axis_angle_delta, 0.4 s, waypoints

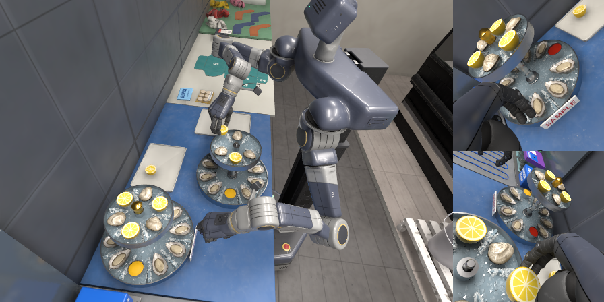R 345 -7 266, 0 0 -100, 66 75 0, 41, tips 15 18 124, 24 74 125, 6 74 125, -10 43 56, -22 42 51. L 394 390 187, 0 0 -100, -94 34 0, 43, tips 15 -18 124, 24 -76 125, 6 -76 126, -10 -40 66, -21 -39 59. Base. Camera 442 713 910, -12 -67 -73, -99 10 6

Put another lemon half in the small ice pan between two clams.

right position: -0.7 0.2 0.0; rotation: 0.59 0.07 -0.80 0.6; gripper: 2.6; thumb: 0.0 1.0 -0.1; index: -0.1 -0.4 0.0; middle: 0.0 -0.5 -0.1; ring: 0.0 0.0 0.0; little: 0.0 0.0 0.0
left position: 0.0 0.0 -0.1; gripper: 4.3; thumb: 0.0 -0.1 0.0; index: 0.0 0.0 0.0; middle: 0.0 0.0 0.0; ring: 0.0 0.0 0.0; little: 0.0 0.0 0.0
base: 0.0 0.0 0.0
